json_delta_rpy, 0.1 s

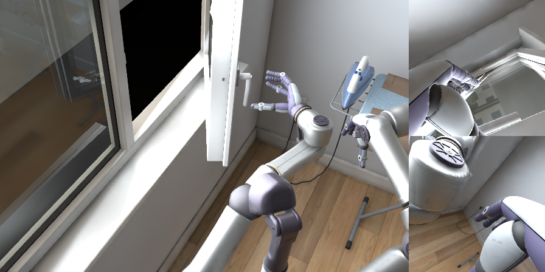R 370 -337 1246, 0 0 -100, 100 0 0, 106, tips 16 -12 136, 28 115 137, 6 116 138, -18 116 134. L 615 -113 1255, 54 82 -15, -84 54 -7, 106, tips 17 12 136, 28 -115 137, 5 -116 138, -18 -116 134. Camera -513 231 2252, 69 -10 -72, -11 -99 3

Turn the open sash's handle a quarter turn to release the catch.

{"left": {"position": {"x": 9.4, "y": 5.5, "z": 0.3}, "rotation": {"roll": -0.8, "pitch": -0.1, "yaw": -0.3}}}
